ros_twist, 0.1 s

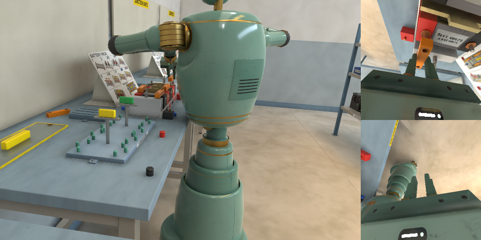R 328 -377 231, -1 0 -100, -1 -100 0, 20. L 430 -24 141, 36 -36 -86, 71 71 0, 21. Base. Camera -905 904 397, 76 -57 -30, -59 -81 5

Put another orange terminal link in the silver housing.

right_twist: {linear: {x: 0.000, y: 0.000, z: 0.000}, angular: {x: 0.00, y: 0.00, z: 0.00}}
right_gripper: {position: 0.020}
left_twist: {linear: {x: -0.005, y: 0.001, z: -0.017}, angular: {x: 0.00, y: 0.00, z: 0.00}}
left_gripper: {position: 0.010}
cmd_vel: {linear: {x: 0.000, y: 0.000}, angular: {z: 0.00}}
